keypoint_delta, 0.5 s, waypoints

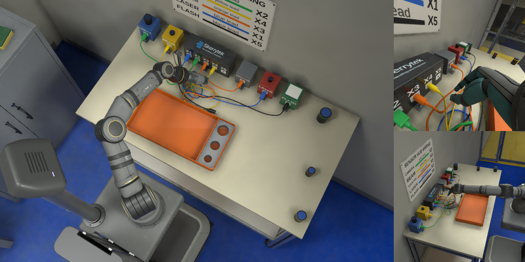R -28 1531 785, 23 86 45, 90 0 -44, 3, tips 12 28 105, 13 50 106, 5 36 62. Base. Camera 1619, -3 94 34, 100 3 0

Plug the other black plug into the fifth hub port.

R542483483463531417455531421t502514495i503485495m500500496 B500500500
